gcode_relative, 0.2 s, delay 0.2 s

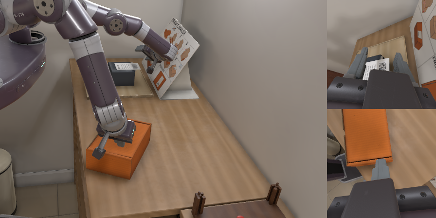R 467 -178 157, 9 59 -81, 99 -16 -1, 0. L 455 565 149, -54 76 -38, 74 21 -64, 57. Base. Camera 574 -1072 788, 0 87 -49, 99 5 11

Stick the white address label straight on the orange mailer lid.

T1 G91 G1 X0.0 Y-0.4 Z0.0 A0.0 B0.0 C0.0 S0.5
T2 G91 G1 X0.0 Y-0.3 Z0.2 A0.0 B-0.1 C0.1 S57.3
